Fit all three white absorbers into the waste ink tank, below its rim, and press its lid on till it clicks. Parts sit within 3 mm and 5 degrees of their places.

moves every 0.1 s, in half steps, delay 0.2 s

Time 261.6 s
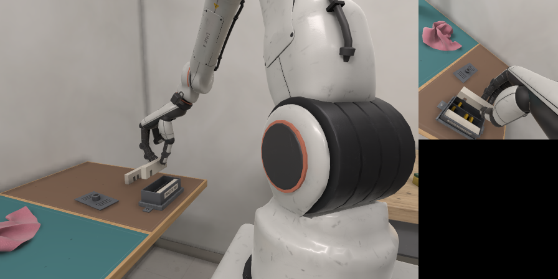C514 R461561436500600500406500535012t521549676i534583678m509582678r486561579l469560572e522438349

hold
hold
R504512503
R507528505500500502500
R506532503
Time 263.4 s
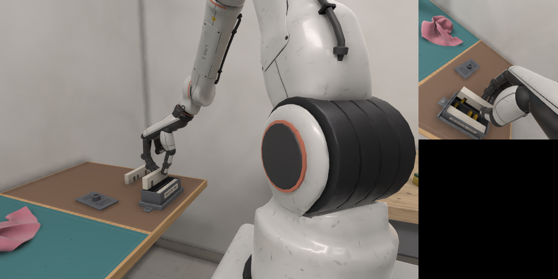C514 R462570437499600499407499536012t521549676i534583678m509582678r486561579l469560572e521441354

R500508498
R500508498
R500510498
R502508498
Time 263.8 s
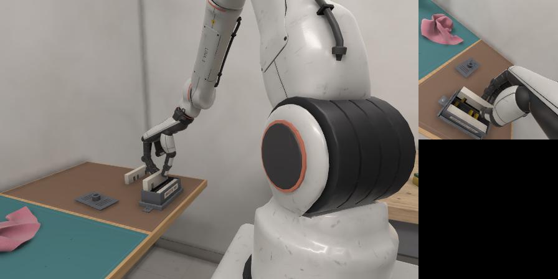C514 R462573437499600499407499536012t521549676i534583678m509582678r486561579l469560572e520442355

R502508498
R502508498
R500508498
R500508498
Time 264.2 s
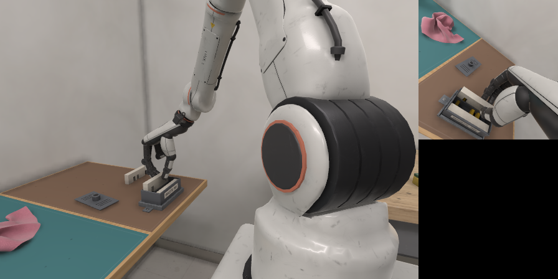C514 R462575437499600499407499536012t521549676i534583678m509582678r486561579l469560572e520443357

R502506498
hold
R500498498
hold
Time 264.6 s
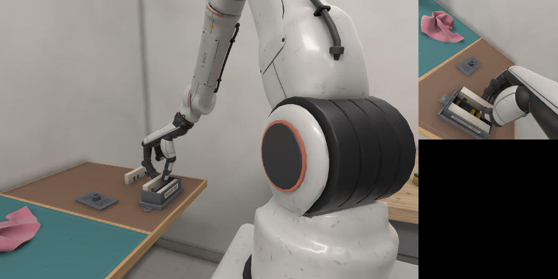C514 R462576437499600499407499536012t521549676i534583678m509583677r486561579l469560572e520443358

hold
R502498500
hold
hold
R502498498t500508498i500497499m499495498
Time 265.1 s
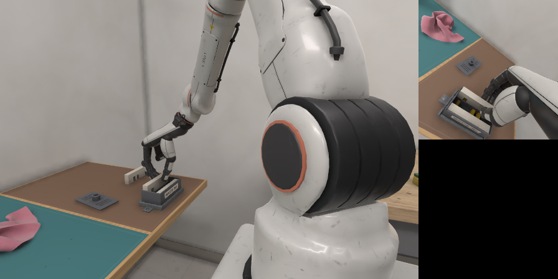C514 R462576437499600499407499536012t521549676i534583678m509583678r486561579l469560572e520443357

Rt500502500i500499500m500499500
Rt500499500i500501500m500501500
Rt500499500i500501500m500502500
Rt500498500i500502500m500502500
Rt500498500i500503500m500503500
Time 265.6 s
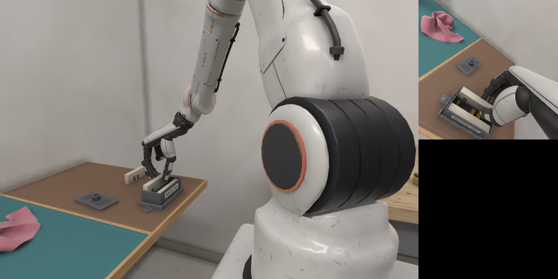C514 R462576437499600499407499536015t521547677i534584678m509584678r486561579l469560572e520443357

Rt500497500i500504500m500504500
Rr500498505l501498504
Rt500501500i499500500m500501500l500498504
R500484498t500496500i500505500m500505500r500497509l501497508
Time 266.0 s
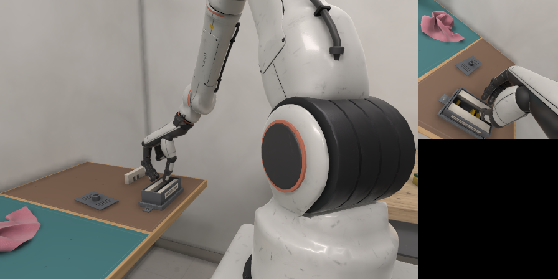C514 R462576437499600499407499536020t521545677i534587678m509587678r486561579l469560572e520443357

R502464498t500494500i500507500m500507500r500499506l500499505
R500442500502500502500r499500505l500500504
R499424504504500503500r500500503l500500502
R489428522509500505500r500500503l501500502
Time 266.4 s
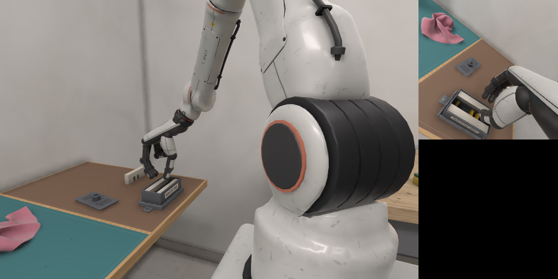C514 R462573437499600499407499536030t521541677i534592678m509592678r486558588l469556580e520442356

R474444546517500508500l501500502
R466466563522500511500r500499502l501500502
R467486571526500515500
R469498575522502513500r500499501l500499501
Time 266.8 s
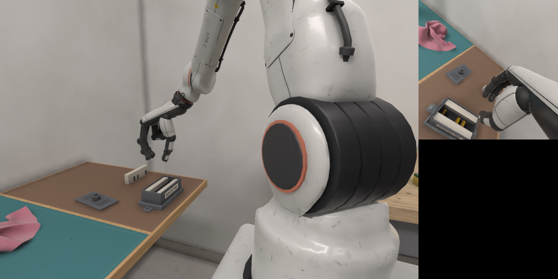C514 R459558443495600507407492536035t521538677i534595678m509595678r486558592l469556582e522438350

R471500574513502508500l500499501
R470500564
R473500554
R479498539
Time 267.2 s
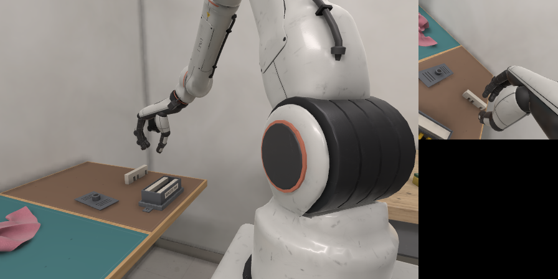C514 R450556462487597521408480534036t521538677i534595678m509595678r486557593l469555584e518445360

R486498528
R490498519500502500500
R495498511
hold
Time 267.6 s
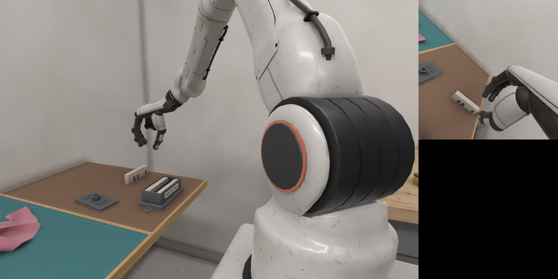C514 R446556470487597521408480534036t521538677i534595678m509595678r486557593l469555584e516448365

hold
R498500498500500500500
R489508506496500497500
R477522511489500493500
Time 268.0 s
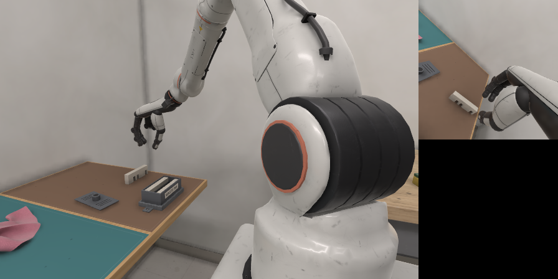C514 R446556471487597520408480535036t521538677i534595678m509595678r486557593l469555584e516449366

R464536517482500488500
R454550520478500487500
R460560517480502488500
R470566514487502490500
